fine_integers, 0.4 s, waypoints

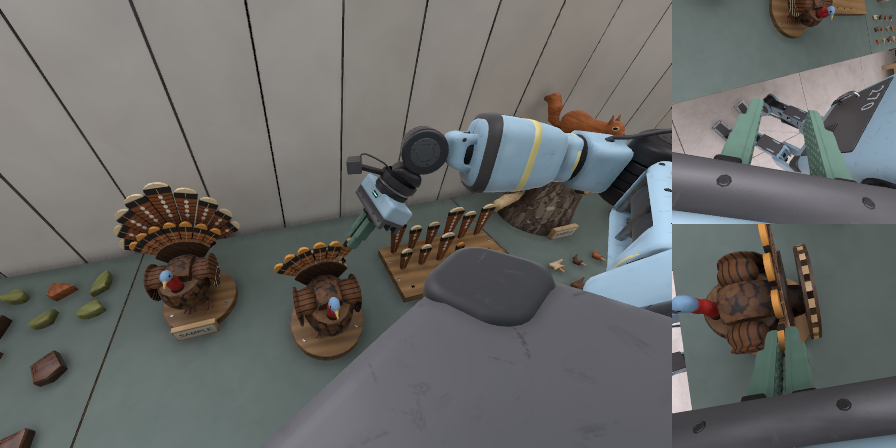R 400 -310 221, 21 49 -84, 91 -41 -1, 5. L 329 257 410, 0 -70 -71, -72 -49 48, 37. Base. Head -40 42. Camera 146 -54 582, 57 -48 -66, -64 -77 0
39979,-31011,22069,-23080,-14943,-6636,467,32855,25692,41008,22036,-9404,3913,3746,0,0,0,-6974,7250

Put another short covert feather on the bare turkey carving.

40027,-30972,21904,-23078,-14944,-6644,48,32859,25691,41009,22035,-9405,3914,3746,3,7,0,-6970,7250
